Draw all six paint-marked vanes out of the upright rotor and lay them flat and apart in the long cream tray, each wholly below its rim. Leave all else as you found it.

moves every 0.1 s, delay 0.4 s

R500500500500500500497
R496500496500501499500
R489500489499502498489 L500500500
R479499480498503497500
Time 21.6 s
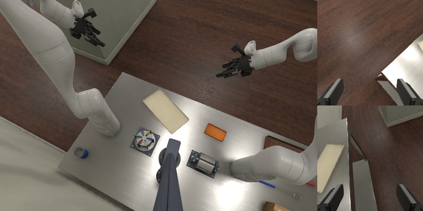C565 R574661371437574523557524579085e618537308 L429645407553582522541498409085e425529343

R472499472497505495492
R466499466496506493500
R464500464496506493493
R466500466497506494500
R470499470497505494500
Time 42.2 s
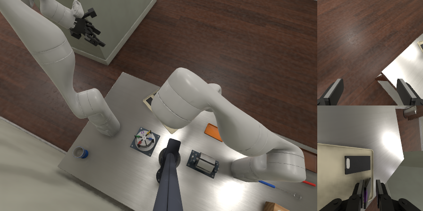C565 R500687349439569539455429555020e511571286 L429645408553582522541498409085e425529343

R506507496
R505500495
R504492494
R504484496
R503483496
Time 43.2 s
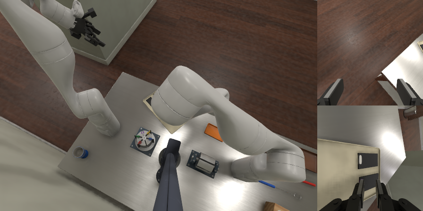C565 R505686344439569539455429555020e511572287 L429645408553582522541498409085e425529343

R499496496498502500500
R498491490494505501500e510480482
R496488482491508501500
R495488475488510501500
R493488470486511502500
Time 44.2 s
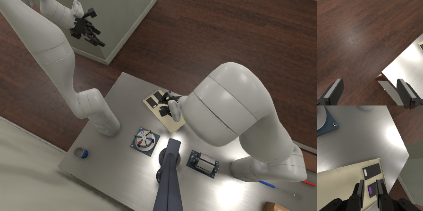C565 R503678330443575533471444578020e527549271 L429645408553582522541498409085e425529344

R493491468486512502500
R494492468486512502500
R492493467486511502500
R493495467486511502500
R493496469486510502500e519492501
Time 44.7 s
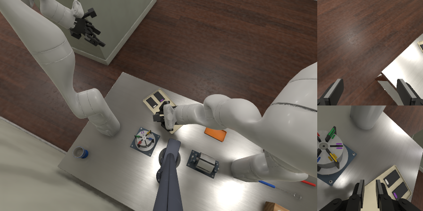C565 R499673312446581524493467594020e546535262 L429646408553582522541498409085e425529344

R494498471487509502500
R495501479490508501500
R498505487493505500500
R499504494496502501500
R500502498
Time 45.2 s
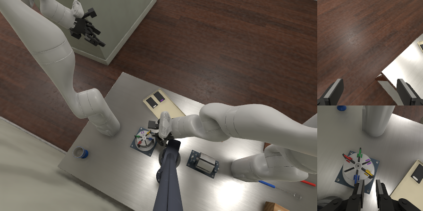C565 R495670294446583514514493599020e558530261 L429645408553582522541498409085e425529343

hold
hold
R499507500
R498514500
R498517500
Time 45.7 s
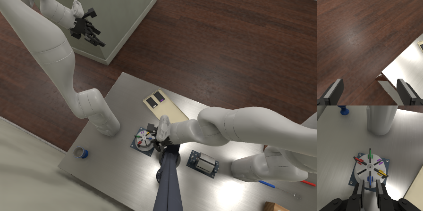C565 R494671290446584511519500598020e557530262 L429645408553582522541498409085e425529343

R498515501
R499509501
hold
hold
R500500500500500500480
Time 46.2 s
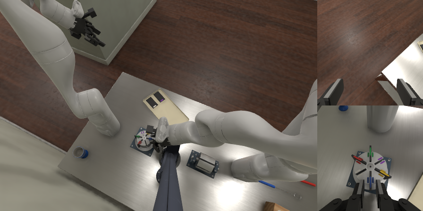C565 R493678291447584511519500598020e546535261 L429645408553582522541498409085e425529343

hold
hold
hold
R500499500
R500495500
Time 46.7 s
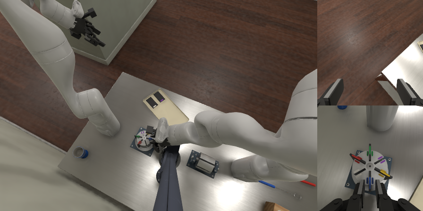C565 R493678291447584511519500598003e545536261 L429645408553582522541498409085e425529343

R500489500
R500481499
R500475499
R499477500
R500483500
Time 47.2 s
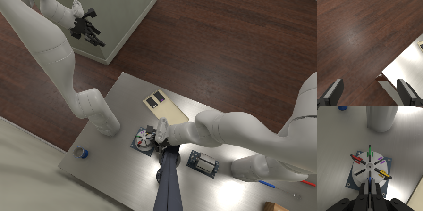C565 R493676291446584511519500598003e549534261 L429645408553582522541498409085e425529343

R500485500
R500485499
R501486503501499500500
R504489513504494501500
R506493518507491501500
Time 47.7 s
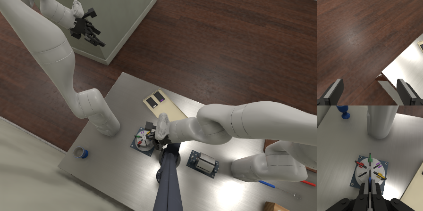C565 R493665291446584511519500598003e567527265 L429645408553582522541498409085e425529343

R507499515506492501500
R504501513506493502500
R504505513505494501500
R504503513506494502500
R505505514506492502500
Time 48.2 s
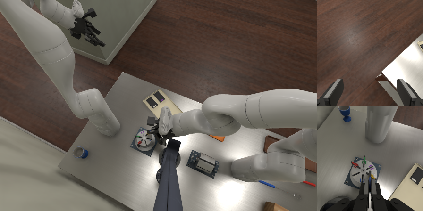C565 R495660297444582512509492599003e574526268 L429645408553582522541498409085e425529343

R505506516507491502500
R506507517507491502500
R506508517508491502500
R506509519509490502500
R507511520510489502500e472513519
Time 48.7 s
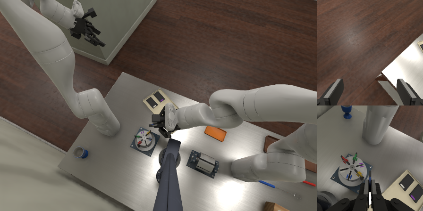C565 R498662304440579513495480598003e568527271 L429645408553582522541498409085e425529343

R507510520510488503500e471516524
R507511521510488503500
R507513522510487503500
R507514522510486503500
R507515521511487503500
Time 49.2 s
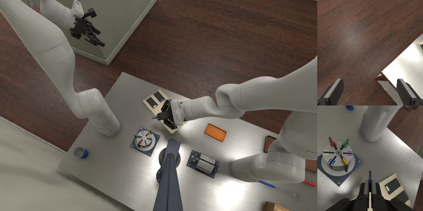C565 R501667315434574513476463590003e555533280 L429645408553582522541498409085e425529343

R508516520511487503500e481530542
R507516518510487503500
R505515515508490503500
R503513509506493502500
R501508504504495502500
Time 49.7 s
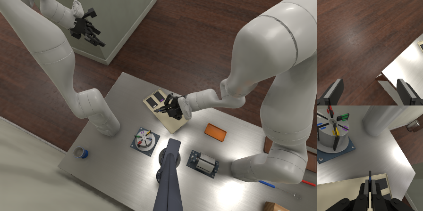C565 R506675327427568510457444571003e543547302 L429645408553582522541498409085e425529343

R501503502
hold
R500500500
hold
R499502499
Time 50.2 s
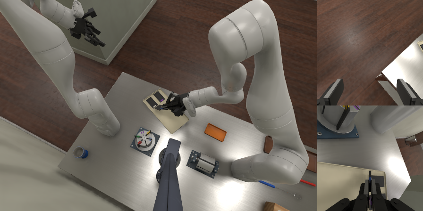C565 R507681331423564507451436559003e540557314 L429645408553582522541498409085e425529343

R499506500
R500510500
R500510501
R500507500501500500514
R500503500
hold
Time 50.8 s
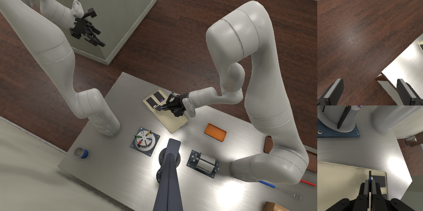C565 R507683331424564507451436559003e539559316 L429645407553582522541498409085e425529343

hold
R501503498e495504500
R503509493e492512505
R504515490e491519510
R504517491e490522513
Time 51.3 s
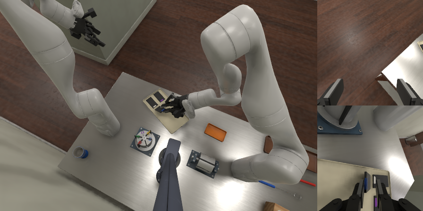C565 R507685331424564507451435559020e538562318 L429645408553582522541498409085e425529343

R503514493500500500500
R503506493
R504497494
R504488495
R503483496
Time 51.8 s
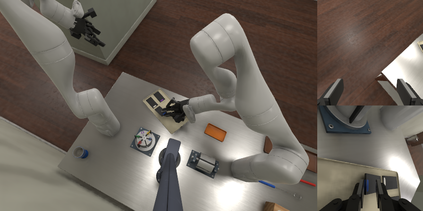C565 R509692327424565507451436559020e533571322 L429645408553582522541498409085e425529343

R503483497
R502488497
hold
R500499499
hold
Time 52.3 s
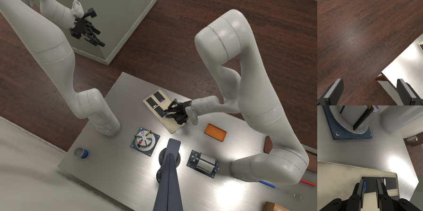C565 R511686324424564507451436559020e537564319 L429645408553582522541498409085e425529343

hold
R498497499497502499500e499492489
R495493496494503497500
R492490493493505496500e509471470
R489489491491507495500e516466467
R488490490490507494500e519467467
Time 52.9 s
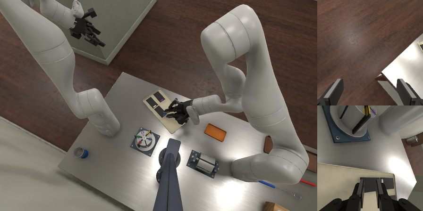C565 R511685324424565507451436560020e538561317 L429646408553582522541498409085e425529344

R487490490491507494500e520471470
R487491489491507494500e521475473
R487491489492507495500e520479476
R487491489492508495500e519482480
R486492488492508495500e519485483
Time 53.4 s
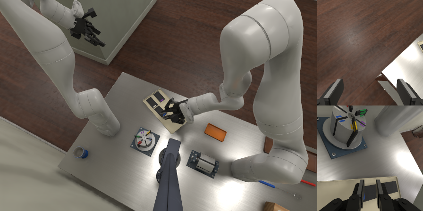C565 R505679320431572504454451574020e546545301 L429645408553582522541498409085e425529344

R486492488493509496500e519487487
R486491489493510496500e519489492
R484491487492510496500e518491495
R481491485492512497500e516494498
R479491483492514498500e510495497
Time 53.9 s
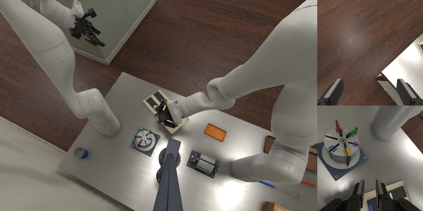C565 R498675313438578502463468587020e556536291 L429646408553582522541498409085e425529344

R479491482492515499500
R478493482492515500500
R479496482493515501500
R479497484494514501500
R481501485495514502500
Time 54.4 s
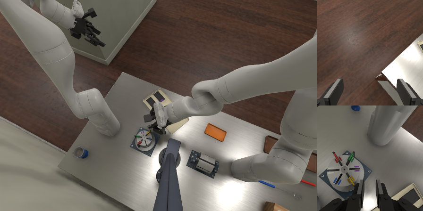C565 R487670305443582504484484597020e562532288 L429645408553582522541498409085e425529343

R484505488496512502500
R491507493497509502500
R495506498498506502500
R499505499
hold
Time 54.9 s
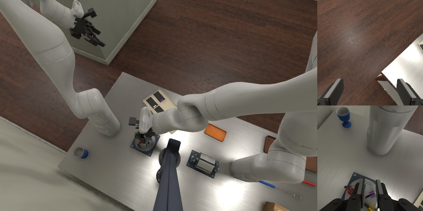C565 R476669295443582509512497599020e553533276 L429645407553582522541498409085e425529344

hold
hold
R499507500
R498514500
R499517500
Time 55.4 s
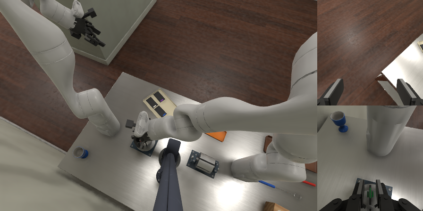C565 R474671294443581511519500598020e550534273 L429646408553582522541498409085e425529344

R498514501
R499509500
hold
hold
R500500500500500501480
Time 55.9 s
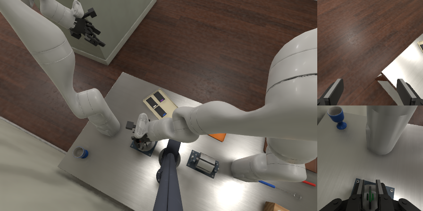C565 R473678295443581511519500598020e542539272 L429645408553582522541498409085e425529343

hold
hold
hold
hold
hold
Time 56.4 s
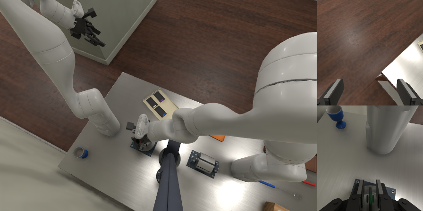C565 R473678295442581511519500598016e541539272 L429645408553582522541498409085e425529343

R500499500
R500495500
R500489500
R501481500
R500473500
R500468499
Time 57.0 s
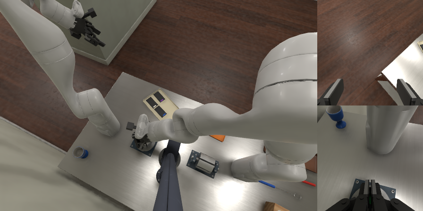C565 R473677295442580511519500598003e542539272 L429645408553582522541498409085e425529343

R501468501
R509477509504495500500
R517489518508491502500
R521500522510489503500
R522504523511488503500e495501495
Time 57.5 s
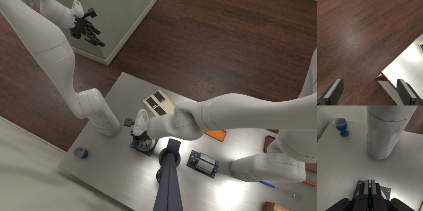C565 R473663295442580512519500598003e559531275 L429645408553582522541498409085e425529343

R522507522511488503500
R521509520511488503500
R520510521511489503500
R520511521511489503500
R520511521511488503500
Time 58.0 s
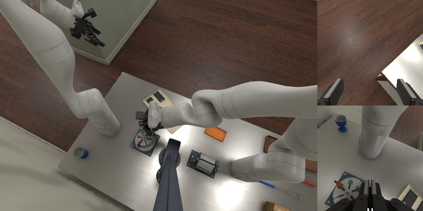C565 R484662306436575514499481598003e562530275 L429645408553582522541498409085e425529343

R520512520511488503500
R520513521511488503500e480520536
R519513520511488503500
R519514520511488503500
R520515520511488503500
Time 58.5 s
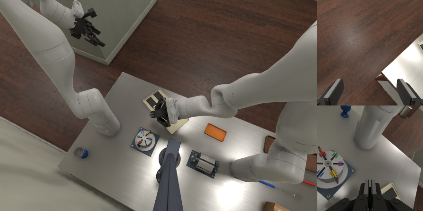C565 R496667317428568514479459589003e553536288 L429645408553582522541498409085e425529343

R520516521511488503500
R518517520511488503500
R518517519511488503500e502534546
R513515514509490503500
R507512508505494502500
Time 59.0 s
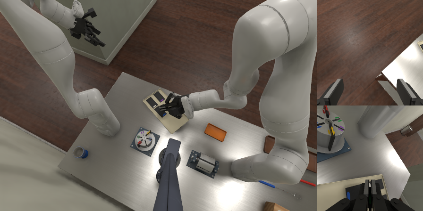C565 R507675329422562511462440570003e548550312 L429645407553582522541498409085e425529343

R503508503503497501500
hold
hold
hold
R500504500
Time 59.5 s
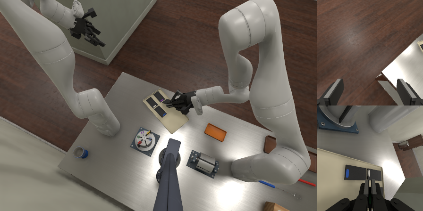C565 R513682335418557507455429555003e549563329 L429645408553582522541498409085e425529343

R500508500
R501510500
R501509500500501499514
hold
R499501499
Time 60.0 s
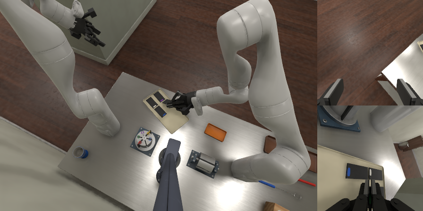C565 R513684335418557507455429554003e549565330 L429645408553582522541498409085e425529343

hold
R501501500
R504506498
R507511496
R508514495e499521515
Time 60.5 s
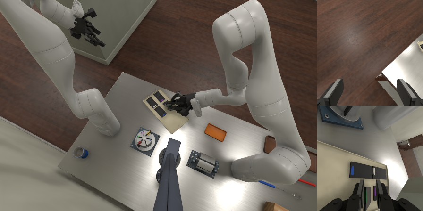C565 R513686335419558507455429555020e548568332 L429645408553582522541498409085e425529343

R507513497e499520514
R506507496e501513510
R505500495e503503504
R504491494e505492497
R503484495e506483492
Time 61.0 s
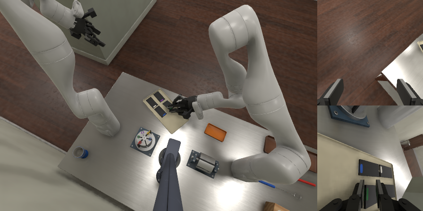C565 R516692333419558508455429555020e548575338 L429645408553582522541498409085e425529343

R503483497e506480489
R503486496499499500500e505483490
R501492498
hold
hold
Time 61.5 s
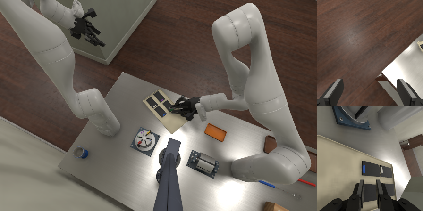C565 R519687330419558508455429555020e550570336 L429645408553582522541498409085e425529343

hold
R495494495498500498500
R489489489495499495500
R485488484494498493500
R483490482493498493500
R481490480493498493500
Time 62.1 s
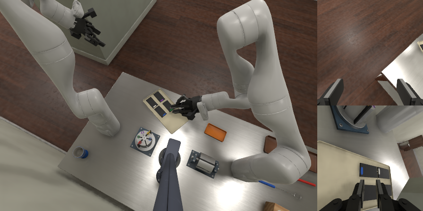C565 R519685330419558507455430555020e550566332 L429646408553582522541498409085e425529343

R482490481494498492500
R483492481494498492500
R483493483494498493500
R483493482493498494500
R483493483494498494500
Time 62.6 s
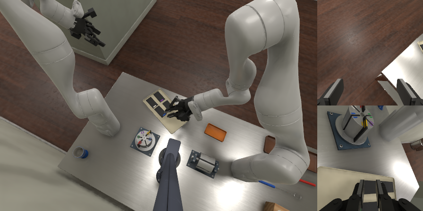C565 R510679320426567496445444562020e548548309 L429645408553582522541498409085e425529344

R484494483495498493500
R484494483494498494500
R484495484494499494500e495496481
R484495483494499494500e489498477
R483495481494498494500e485501477
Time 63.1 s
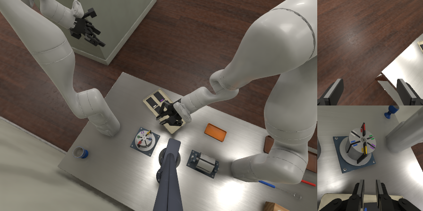C565 R500675310436575485436459565020e549540294 L429646408553582522541498409085e425529344

R483495482494498493500e483503478
R483496481493498493500e481506478
R480496479493498493500e477509477
R477497476492497492500e472514475
R477499476492497492500e472517478
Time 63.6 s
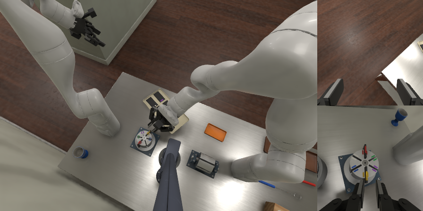C565 R491672300446580474431474567020e543540282 L429645408553582522541498409085e425529344

R482503480493498493500e480514490
R487505486494499495500
R493503494
hold
R500500500500500500500
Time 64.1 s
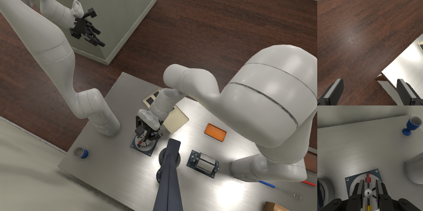C565 R479670288459582460425495566020e530546271 L429645408553582522541498409085e425529344

hold
hold
R499507499
R499514498
R499516498
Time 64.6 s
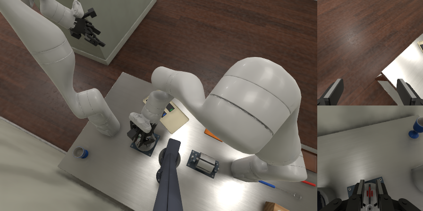C565 R477671286462582457425500566020e529548271 L429645408553582522541498409085e425529343

R498513499500500501500
R499508499
R500503500
hold
R501500500500500500480
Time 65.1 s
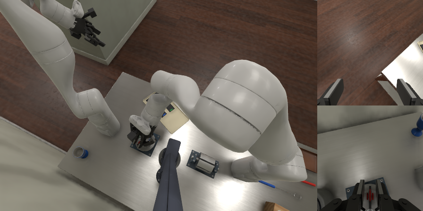C565 R476677285462582457425500566020e525551273 L429645408553582522541498409085e425529343

hold
hold
hold
hold
hold
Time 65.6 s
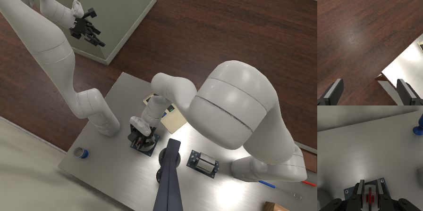C565 R476678285462582457425500566015e525552273 L429645408553582522541498409085e425529343

R499499500
R499495500
R500489500
R500481500
R500474500e514487491
R500468500e517485489
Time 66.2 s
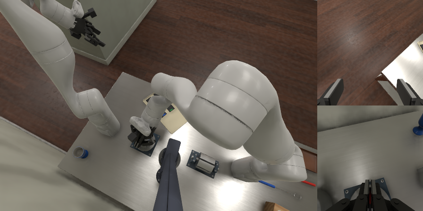C565 R476677285462582457425500566003e525551273 L429645408553582522541498409085e425529343

R502466501500499500500
R511472507503498504500
R520481514506498508500
R524493516507498510500e529484511
R523502516507497509500e527487519
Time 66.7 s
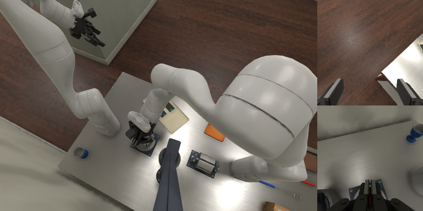C565 R477662285462582457425499566003e534543269 L429645408553582522541498409085e425529344

R523506515506498508500e524491523
R521506514506498508500e521493522
R519508512506498508500e518496522
R518508512505498507500e515498522
R518508512505498507500e513500523
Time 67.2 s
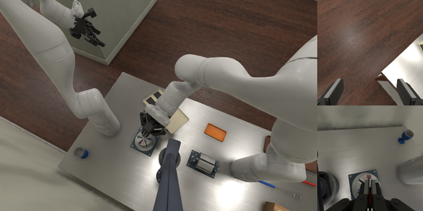C565 R489659293450579465424478561003e550535276 L429645407553582522541498409085e425529343

R517509512505498507500e512502524
R516510510504499506500e510504526
R516510510504499506500e510505527
R516510511505498507500e510507529
R515511510505498507500e511509531
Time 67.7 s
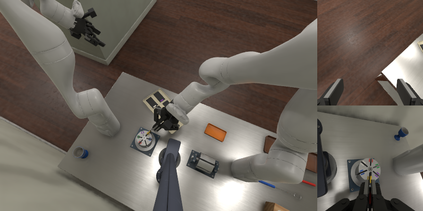C565 R499664300440574471426461554003e558534289 L429645408553582522541498409085e425529343

R514512509504498506500e510511532
R514511509504498506500
R514511510505499507500
R513513509505499507500
R512514508504498507500
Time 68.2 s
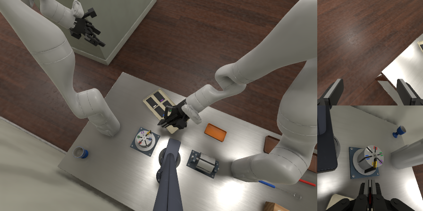C565 R507670305432569475430447548003e564539305 L429645408553582522541498409085e425529343

R512515507504498506500
R510515507504499506500
R507515505504499506500
R504512503503499504500
hold
